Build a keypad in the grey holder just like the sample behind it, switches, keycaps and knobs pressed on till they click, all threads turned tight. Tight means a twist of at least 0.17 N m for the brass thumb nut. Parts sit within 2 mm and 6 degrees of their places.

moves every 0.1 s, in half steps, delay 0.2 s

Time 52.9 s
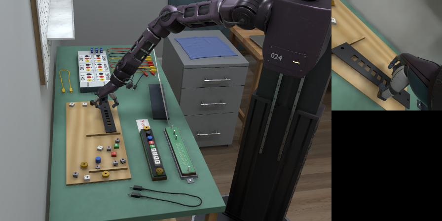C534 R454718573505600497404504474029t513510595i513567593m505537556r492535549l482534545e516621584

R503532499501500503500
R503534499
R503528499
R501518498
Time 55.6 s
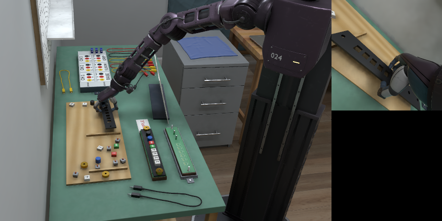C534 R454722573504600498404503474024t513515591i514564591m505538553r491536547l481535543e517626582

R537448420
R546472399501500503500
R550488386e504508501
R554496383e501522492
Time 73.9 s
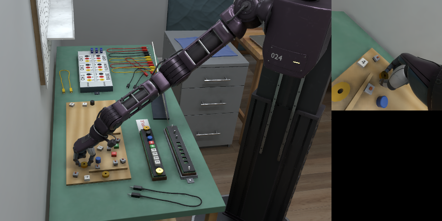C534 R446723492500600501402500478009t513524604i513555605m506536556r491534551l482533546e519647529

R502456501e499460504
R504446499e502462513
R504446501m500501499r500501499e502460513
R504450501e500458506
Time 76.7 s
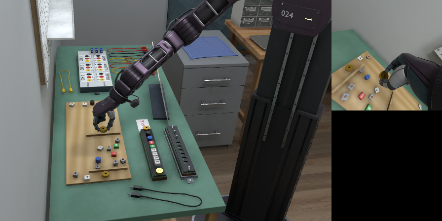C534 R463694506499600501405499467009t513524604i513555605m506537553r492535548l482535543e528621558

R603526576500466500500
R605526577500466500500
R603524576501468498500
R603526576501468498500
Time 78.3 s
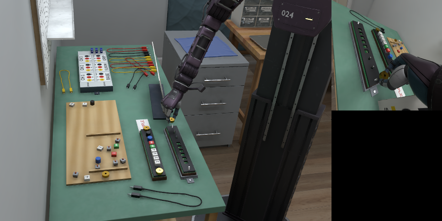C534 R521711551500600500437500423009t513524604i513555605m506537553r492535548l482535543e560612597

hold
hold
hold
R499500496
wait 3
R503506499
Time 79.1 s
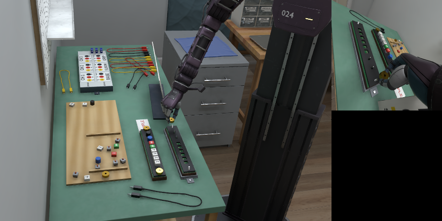C534 R521711551500600500436500423009t513524604i513555605m506537553r492535548l482535543e560612597

R507512498
R511516499
R511516499
R506512500
R503508499
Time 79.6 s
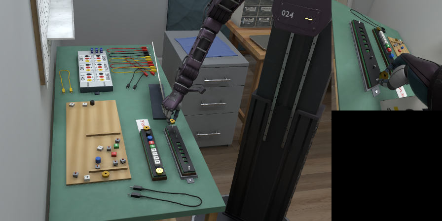C534 R522713551500600500437500423009t513524604i513555605m506537553r492535548l482535543e561614596

R501504498
R499504496
hold
R499502496
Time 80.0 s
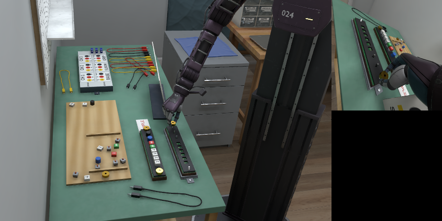C534 R523715551500600500437500423009t513524604i513555605m506537553r492535548l482535543e561615595

R499502497
R498502499
R500502500
R502500501
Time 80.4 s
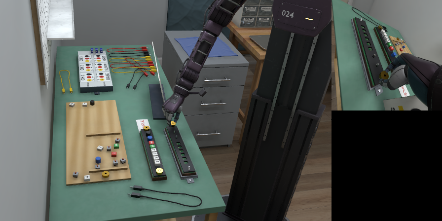C534 R523716551500600500437500423009t513524604i513555605m506537553r492535548l482535543e561616594

R503500499
R503500497
hold
R499500496
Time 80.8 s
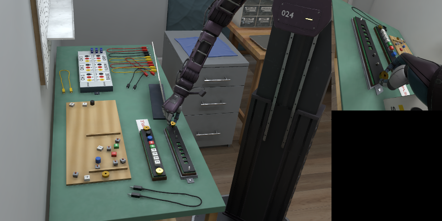C534 R523716551500600500436500423009t513524604i513555605m506537553r492535548l482535543e561616594

R499500497
hold
R501500498
hold
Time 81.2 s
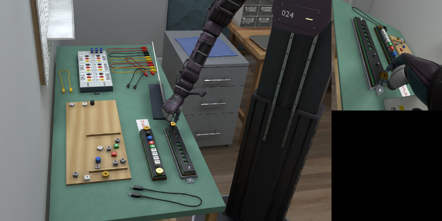C534 R523716551500600500436500423009t513524604i513555605m506537553r492535548l482535543e561616594

hold
R501502498
R501504498
R501504498
hold
R501502496
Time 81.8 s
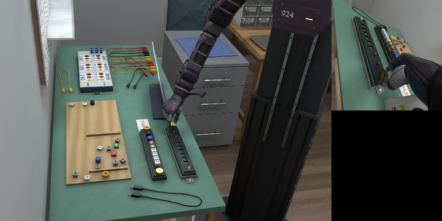C534 R523717551500600500437500423009t513524604i513555605m506537553r492535548l482535543e561617593

hold
hold
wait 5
Re505504497
hold
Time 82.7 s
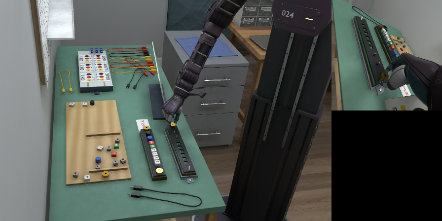C534 R523717551500600500436500423009t512524604i513555605m506537553r492535548l482535543e561617593

R501500498500520500500
R501500498500546500500e540514492
R501500498500562500500
R501500498500566500500
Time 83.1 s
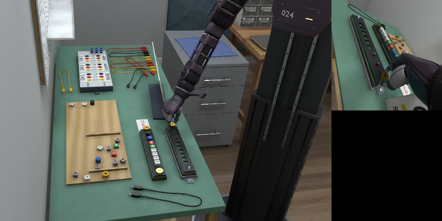C534 R523717551500600500430500429009t512524604i513555605m506537553r492535548l482535543e563618593

R501500498500566500500
R501500498502564501500
R501502498502564501500
R501502496500564500500e542528457
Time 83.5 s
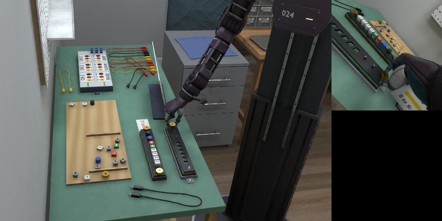C534 R523717551500600499405500467009t512524604i513555605m506537553r492535548l482535543e573621590

R501500496500564500500e520522465
R501500498502564501500e499518472
R499502497502564501500t504514496r500501499e485516476
R499502497500564500500e476516477
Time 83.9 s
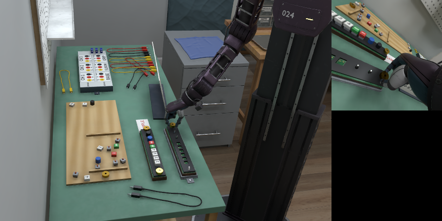C534 R523717551500600499401500512009t511524604i513555605m506537553r492535548l482535543e582626582

R499500497500564500500e473516474
R499500497502564501500e471516472
R499500497503564499500
R499500497501564498500e490522454
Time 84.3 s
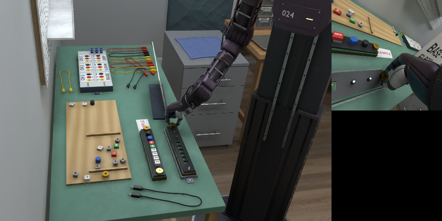C534 R523717551500600499416500555009t512524604i513555605m506537553r492536547l482535543e578630578

R501500496500564500500
R501500496500564500500
R499500497500564500500
R497500497500564500500e500522424
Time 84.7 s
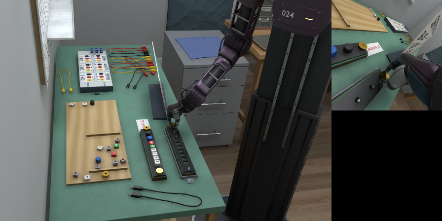C534 R523717551500600500449500586009t513524604i513555605m506537553r492536547l482535543e576634569

R499500497502546501500e509516429
hold
hold
R501500498500500500500
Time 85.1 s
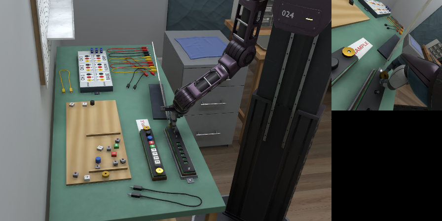C534 R523717551500600500485500599009t512524604i513555605m506537553r492536547l482535543e577638556

hold
R501500498500496500500t502509498i501491498
R501502498500486500500t500502500i500498500
R501500498500474500500t500498500i500501500
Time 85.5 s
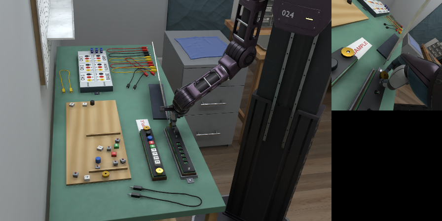C534 R523717551500600500485500599009t513524604i513555605m506537553r492536547l482535543e577638554

R501500498500466500500t500496500i500503500
R500500500500460500500t500496500i500504500
R500498500500450500500
R500498500500440500500t500497500m500500501r500500501l500500501
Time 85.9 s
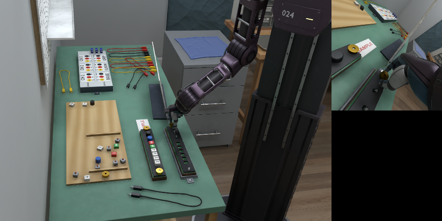C534 R523717551500600500467500594014t513521604i512558605m506537553r492536547l482535543e579637558

R501500498500436500500m500499505r500499504e499478565
R501500498499436502500t500498500i500501500m500498506r500499503l501499504
R503500499500436500500m500499506r500498505l500499503
R503500499500436500500t500499500m500500505r500500503
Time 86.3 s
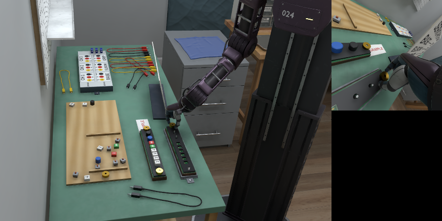C534 R522717551500600500431500573018t512518604i512560605m506537555r492535549l481535544e580634568

R501500498500436500500r500501503l500499503e479470558
R501498498498436499500r500500502
R500498500498436499500m500501501r500500502
R500500500500436500500l500500501
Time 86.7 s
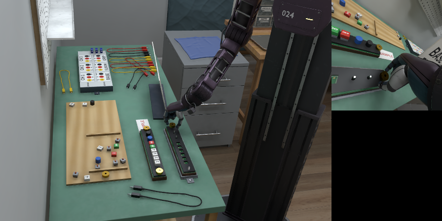C534 R523717551500600501406500534019t512518604i512561605m506536561r492535553l482533548e578629579

R501500498500436500500r500499501
R501500498500436500500e460472533
R501498498500436500500r500499501l501500501
R499498497498436499500
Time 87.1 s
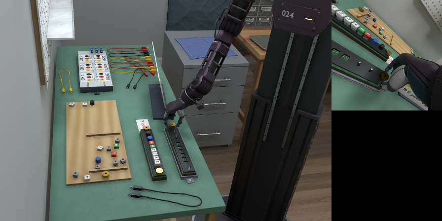C534 R523717551500600500401500490019t512517604i512561605m506537562r492534555l482533549e572623588

R501500498498436499500
R501500498500436500500
R501498498500436500500
R499498497500444500500
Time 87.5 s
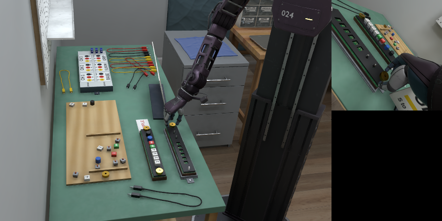C534 R523717551500600500415500447019t512517604i512561605m506537562r492534556l482533550e565618593

R501500498500468500500
R501500498500488500500
hold
hold
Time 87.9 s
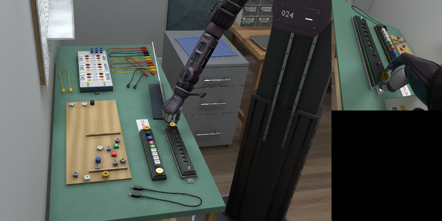C534 R523717551500600500437500423019t512517604i512561605m506537562r492534556l482533550e564618593

R499498497500504500500t500505500i500495500
R499498496500510500500
R499500496500514500500
R501500498500518500500t500504500i500495500
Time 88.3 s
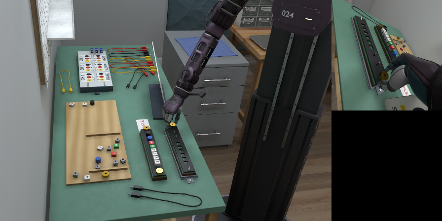C534 R523717551500600500436500424016t512519604i512559605m506537562r492534556l482533550e564618593

R501500498500526500500t500504500i500495500
R501500496500538500500t500499500i500497500e496498501
R499500496500560500500t501504499i501495499r500500499l500500499
R499500497500582500500t502510497i502489496m500500498r500500498l500500498
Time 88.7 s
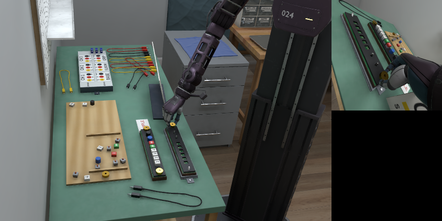C534 R523717551500600500424500435011t512523605i512556606m506537562r492534556l482533550e564618593

R503500499500592500500t503517495i502486495m500500497r500500497
R503500499502594501500l501500498
R503500497502594501500m500500497r500500498l501500498e547538452
R501498496500594500500i502487496r500500498
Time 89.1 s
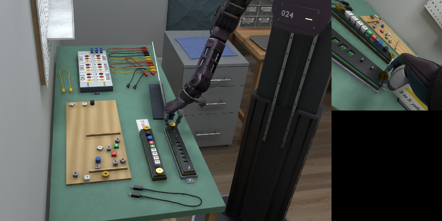C534 R522717551500600499401500485010t512523604i513554605m506537560r492534554l482533548e567620591

R501500498500594500500m500500497r500500498l500500498
R501500498501594498500e518540432
R501500496503594499500m500500497r500500498l500500498e497534434
R499498497502594501500
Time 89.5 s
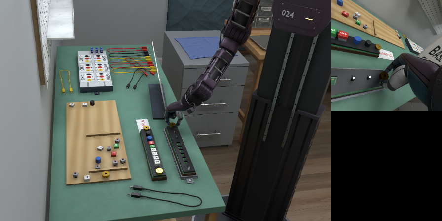C534 R523717551500600499413500549010t512523604i513554605m506537557r492533551l483533546e577628580

R499498497502596501500
R501500498500590500500m500500498r500501498l500501499
R501500496500558500500
hold
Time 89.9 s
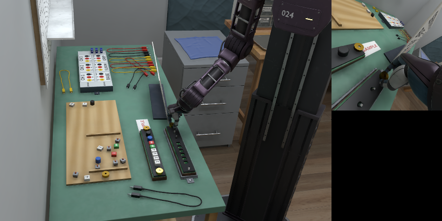C534 R522717551500600500462500592010t512523604i513554605m506537554r492533550l482533545e577635566

hold
R501498498500488500500t502511497i502489497m500501500l500501499
R501498498500476500500t501504499i501496499m500501500l500500499
R501498498502466501500t500499500i500501500m500500501l500500501
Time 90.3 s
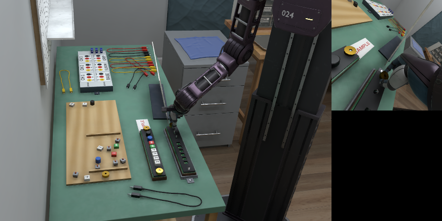C534 R523717551500600500478500597010t512524604i513555605m506537553r492534548l482534544e576637559

R501498498500460500500t499497500i500503500m500499500l500499501
R500500500500440500500t499495500i500505500
R498500499500420500500t499494500i500505500m500499504r500500503l500499502e497472573
R501500498500408500500t500496500m500499506r500499503l501499502
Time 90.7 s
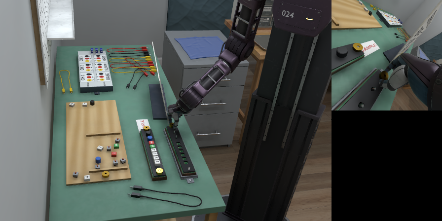C534 R523717551500600500454500589013t513522604i513557605m506537553r492534548l482534544e577635564

R503500499500406500500r500500506l500499504e477458581
R503500499500404500500m499500505
R501500498500406500500
R501498498498406499500m499501503r499500502l500500502
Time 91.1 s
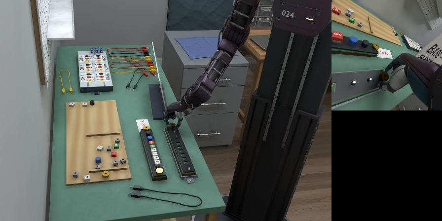C534 R522717551500600501410500543019t513517604i512562605m506536559r492534553l482532547e575629578

R501498498498406499500e448456550
R500500500498406499500
R498500499500406500500
R499498497500406500500
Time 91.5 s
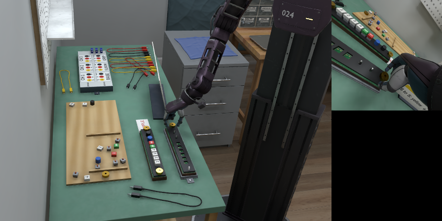C534 R523717551500600500402500479020t513517604i513562605m505537562r491534555l482532550e567621590

R501498498500410500500
R504500501501444498500
R504500501501478498500
hold
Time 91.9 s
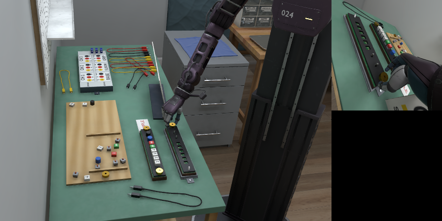C534 R522717551500600500434500425020t513517604i513562605m505537562r491534555l482532550e563618593

hold
hold
R501500498500504500500t500504501i500495500
R501500498500508500500
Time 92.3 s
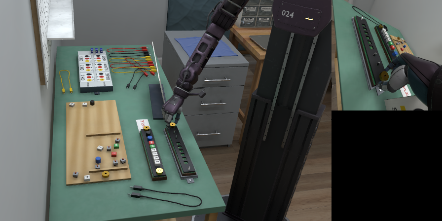C534 R523717551500600500437500423020t513517604i513562605m505537562r491534555l482532550e565618592

R501498498500514500500t500504500i500495500
R499498496500520500500t500505500i500495500
R499500496500528500500t500505500i500495500e475490504
R499500496499538502500i500499500
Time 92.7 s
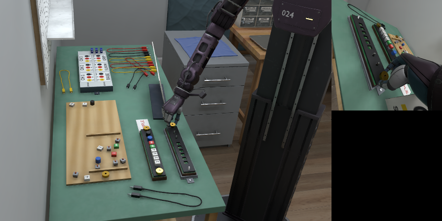C534 R523717551500600500431500427014t513521605i513558606m505537562r491534555l482532550e564618593

R499500497499560502500t501505498i501495498
R501500498500580500500t501511497i501490497m500500498r500500498l501501498e503512491
R503500499501590498500t502515495i502485495
R503500499503592499500i501487496m500500497r500500497
